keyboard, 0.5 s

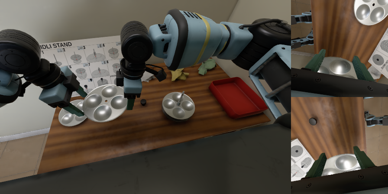R -61 340 248, -19 98 -2, 14 0 -99, 71. L -227 339 223, 18 98 3, -16 0 99, 71. Base. Camera 562, 0 80 60, 100 0 0

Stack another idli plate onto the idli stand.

R> x2 L> x1 B 3 -24 -2.7
